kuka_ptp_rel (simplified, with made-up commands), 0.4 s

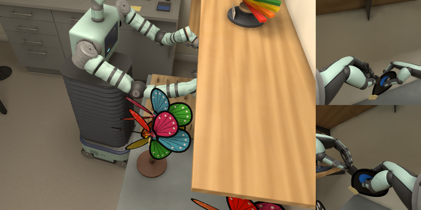R joints 65 15 -4 50 96 -62 11, 694 -24 1058, -2 84 -54, 91 24 34, 0, tips 13 35 103, 21 43 106, 6 44 105. L joints 61 14 -19 89 34 -81 86, 663 15 1110, 43 -51 -75, -90 -25 -36, 5, tips 12 -30 104, 20 -48 105, 5 -47 105. Torso joints 263. Base. Camera 655 -1115 1994, -16 64 -75, 96 27 3

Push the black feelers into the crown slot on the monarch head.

R: GRIP(0.5)
R: SET_thumb({thumb_x -3.8, thumb_y -5.4, thumb_z 12.5})
R: SET_index({index_x 1.9, index_y 4.1, index_z 4.4})
R: SET_middle({middle_x 1.1, middle_y 3.5, middle_z 3.6})
L: PTP_REL {A1 0.08, A2 -0.17, A3 -0.26, A4 -0.75, A5 -0.48, A6 0.82, A7 -0.14}
L: GRIP(0.0)
L: SET_thumb({thumb_x 0.9, thumb_y -10.6, thumb_z -4.8})
L: SET_index({index_x -0.9, index_y 5.4, index_z -1.8})
L: SET_middle({middle_x 0.2, middle_y 4.8, middle_z -2.1})
